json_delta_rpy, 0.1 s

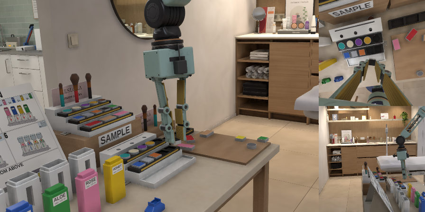R 692 -68 105, -11 8 -99, -33 -94 -4, 27. Camera 93 798 455, 58 -77 -25, -81 -59 -5

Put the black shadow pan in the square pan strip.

{"arm": {"position": {"x": 8.1, "y": 0.3, "z": -1.8}, "rotation": {"roll": 0.8, "pitch": -1.1, "yaw": 5.0}, "grip": 0.09}}
